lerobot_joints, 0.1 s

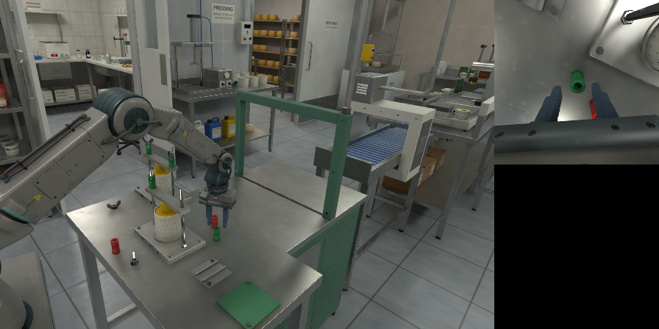R joints -10 53 5 77 -5 51 -22, 659 147 69, 0 0 -100, -63 78 0, 43. Torso joints 534. Base. Camera 196 -613 663, 55 73 -40, 81 -59 4
{"j1.pos": -10.5, "j2.pos": 52.5, "j3.pos": 5.4, "j4.pos": 77.3, "j5.pos": -5.4, "j6.pos": 50.5, "j7.pos": -21.5, "grip.pos": 39, "t1.pos": 534.4, "forward.pos": 0.0, "left.pos": 0.0, "turn_left.pos": 0.0}

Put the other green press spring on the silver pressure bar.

{"j1.pos": -10.7, "j2.pos": 54.5, "j3.pos": 5.3, "j4.pos": 77.3, "j5.pos": -5.5, "j6.pos": 48.6, "j7.pos": -21.3, "grip.pos": 39, "t1.pos": 534.4, "forward.pos": 0.0, "left.pos": 0.0, "turn_left.pos": 0.0}
